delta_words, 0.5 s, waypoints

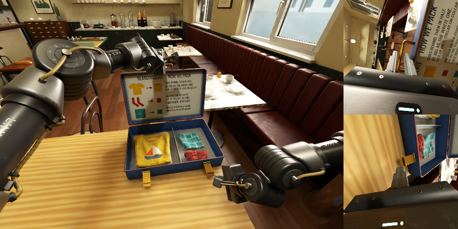R 185 540 321, -24 76 61, -13 -65 75, 0. L -39 234 762, 19 35 92, 6 93 -36, 20. Base. Head 4 36. Camera 637, 0 59 81, 100 0 0

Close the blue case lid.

R right 0 open 1 L right 1 down 1 away 3 tipright 1 close 6 B500500500 E500501
